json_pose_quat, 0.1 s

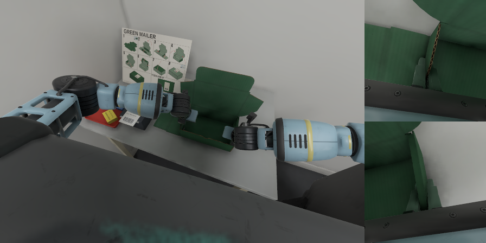R 510 -126 26, 57 -4 -82, -7 -100 0, 10. L 541 107 18, 41 -3 -91, -7 -100 0, 2. Base. Head 16 55. Camera 149 20 562, 55 16 -82, 28 -96 0
{"right": {"position": [0.510, -0.126, 0.026], "rotation": [0.008, 0.954, -0.033, 0.297], "gripper": 0.010}, "left": {"position": [0.541, 0.107, 0.018], "rotation": [0.008, 0.977, -0.035, 0.210], "gripper": 0.002}, "base": [0.000, 0.000, 0.000], "head": [0.280, 0.959]}

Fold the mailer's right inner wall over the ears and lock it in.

{"right": {"position": [0.511, -0.126, 0.009], "rotation": [0.006, 0.953, -0.029, 0.301], "gripper": 0.009}, "left": {"position": [0.541, 0.108, 0.009], "rotation": [0.007, 0.979, -0.033, 0.203], "gripper": 0.000}, "base": [0.000, 0.000, 0.001]}
